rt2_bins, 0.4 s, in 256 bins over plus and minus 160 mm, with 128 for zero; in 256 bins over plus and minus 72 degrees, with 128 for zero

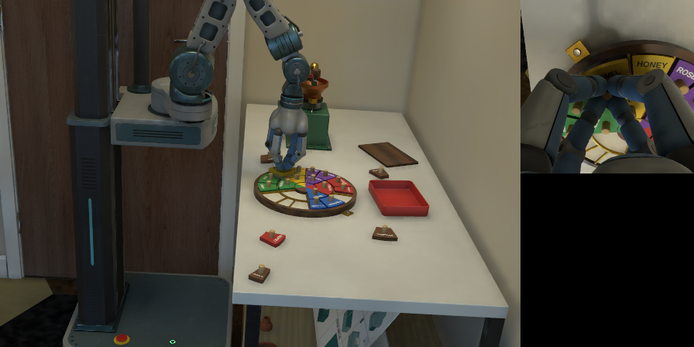R 368 -157 53, -5 -4 -100, 82 -57 -2, 7, tips 0 -13 157, 13 0 157, 0 13 157, -13 0 158. Base. Camera 249 -1911 783, 3 92 -40, 100 -1 6

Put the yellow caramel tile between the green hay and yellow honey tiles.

0 128 129 119 127 128 130 255 128 128 128 128 128 128 128 128 128 128 128 128 128 128 128
